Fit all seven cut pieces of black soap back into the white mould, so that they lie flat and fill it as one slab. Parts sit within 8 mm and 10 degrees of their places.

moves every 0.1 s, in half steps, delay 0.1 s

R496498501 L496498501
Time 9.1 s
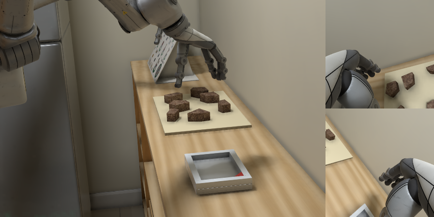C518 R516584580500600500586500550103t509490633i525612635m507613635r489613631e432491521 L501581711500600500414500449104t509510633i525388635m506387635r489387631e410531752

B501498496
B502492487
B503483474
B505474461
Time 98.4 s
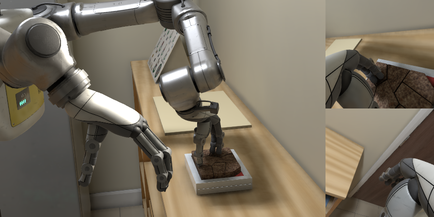C518 R481584434500600500599500487103t509490633i525612635m507613635r489613631e379490439 L521629558500600500452500412072t511493634i526406636m507405636r489456566e504540612

Lt498510500i499489500m500490500
Lt499508499i499491499m500491499
Lr500500501
Li500498500
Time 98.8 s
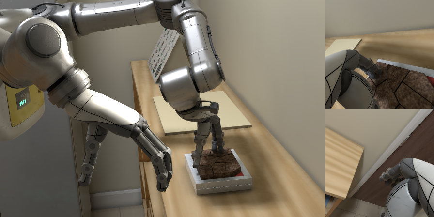C518 R481584434500600500599500487103t509490633i525612635m507613635r489613631e379490439 L521629558500600500452500412099t509506634i525391635m507392636r489457571e504540612

Lt500501500
hold
hold
L498496504
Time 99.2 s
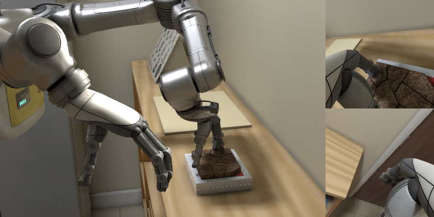C518 R481584434500600500599500487103t509490633i525612635m507613635r489613631e379490439 L521629558500600500452500412103t509508634i525389635m507390635r489457571e504540612

L498484504
L499464502
L497440501
L495420502
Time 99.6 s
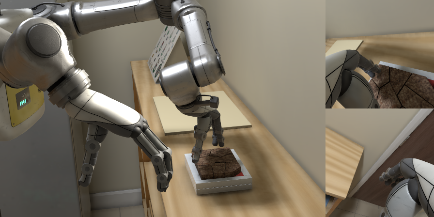C518 R482584434500600500599500487103t509490633i525612635m507613635r489613631e379490439 L521622558500600500452500412103t509508634i525389635m507390635r489457571e503536613

L484414500e487434499
L469418499e480420491
L456442496e482438488
L455472496e491474488
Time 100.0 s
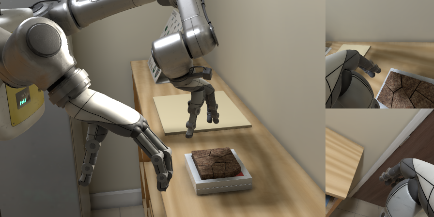C518 R481584434500600500599500487103t509490633i525612635m507613635r489613631e379490439 L515606558501600500452500413103t509508634i525389635m507390635r489457571e500521613

L464492499
hold
L495500502
hold
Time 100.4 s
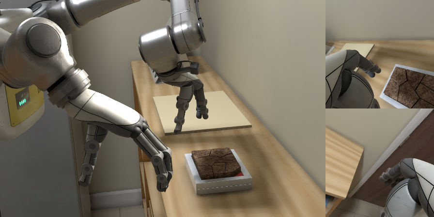C518 R482584434500600500599500487103t509490633i525612635m507613635r489613631e379490439 L511605557500600500452500412103t509508634i525389635m507390635r489457571e499521612

hold
hold
hold
hold
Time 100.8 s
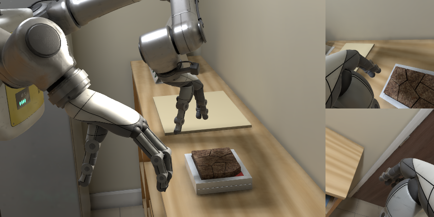C518 R481584434500600500599500487103t509490633i525612635m507613635r489613631e379490439 L511605557500600500452500412103t509508634i525389635m507390635r489457571e499521612

hold
hold
hold
hold
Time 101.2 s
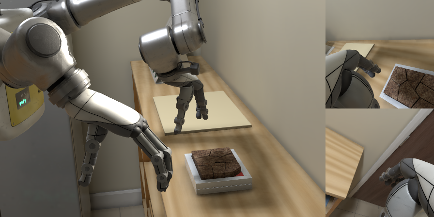C518 R482584434500600500599500487103t509490633i525612635m507613635r489613631e379490439 L511605557500600500452500412103t509508634i525389635m507390635r489457571e499521612

done
